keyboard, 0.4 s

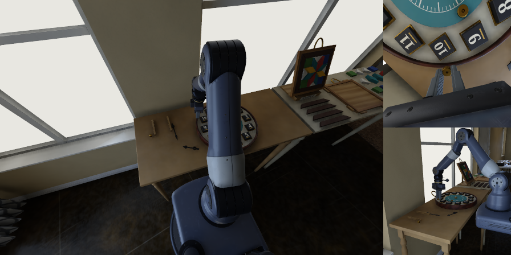R 37 653 568, -1 100 0, 2 0 -100, 19. Base. Camera 734, 0 81 58, 100 0 0

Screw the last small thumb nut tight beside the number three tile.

> d105 r11 s2 q22 x18
